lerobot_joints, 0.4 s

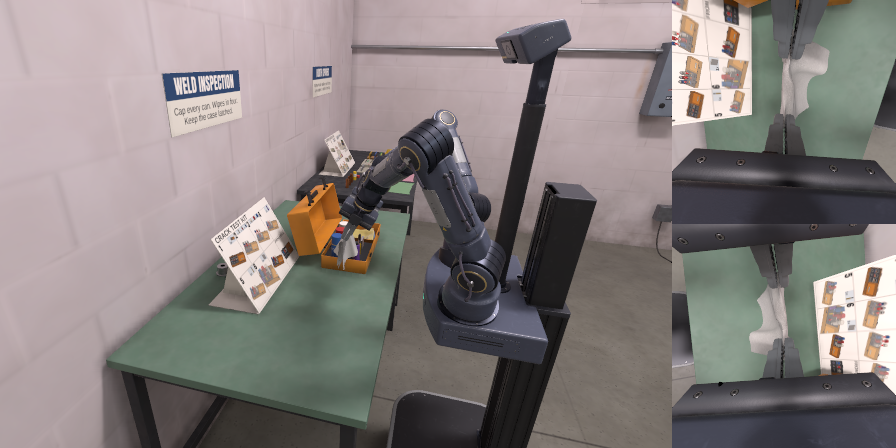R joints 42 29 68 121 -58 36 -36, 444 -87 281, 39 38 -84, 91 1 42, 2. L joints -15 29 26 112 -59 45 -13, 444 2 280, 42 -11 -90, -91 0 -42, 2. Torso joints 594. Base. Camera 201 1079 804, 23 -89 -40, -97 -26 2
{"right_j1.pos": 41.7, "right_j2.pos": 29.4, "right_j3.pos": 68.3, "right_j4.pos": 120.8, "right_j5.pos": -58.4, "right_j6.pos": 36.3, "right_j7.pos": -36.0, "right_grip.pos": 2, "left_j1.pos": -15.5, "left_j2.pos": 28.9, "left_j3.pos": 26.3, "left_j4.pos": 112.2, "left_j5.pos": -59.4, "left_j6.pos": 44.9, "left_j7.pos": -13.0, "left_grip.pos": 2, "t1.pos": 594.0, "forward.pos": 0.0, "left.pos": 0.0, "turn_left.pos": 0.0}

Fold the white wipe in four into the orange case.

{"right_j1.pos": 41.6, "right_j2.pos": 29.4, "right_j3.pos": 68.2, "right_j4.pos": 120.8, "right_j5.pos": -58.5, "right_j6.pos": 36.3, "right_j7.pos": -35.9, "right_grip.pos": 3, "left_j1.pos": -15.4, "left_j2.pos": 28.9, "left_j3.pos": 26.3, "left_j4.pos": 112.2, "left_j5.pos": -59.4, "left_j6.pos": 44.9, "left_j7.pos": -13.0, "left_grip.pos": 3, "t1.pos": 594.0, "forward.pos": 16.9, "left.pos": -120.3, "turn_left.pos": 0.0}
